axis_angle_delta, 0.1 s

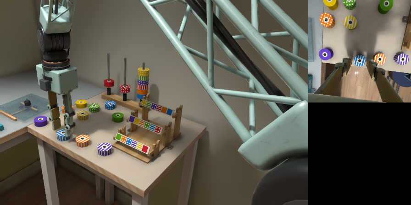R 834 -273 50, 0 0 -100, -100 -1 0, 60. Base. Camera 100 252 596, 48 -76 -44, -83 -56 7

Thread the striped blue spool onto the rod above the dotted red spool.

position: 0.0 0.0 -1.3; rotation: -0.98 -0.14 0.17 0.1
base: 0.0 0.0 0.0
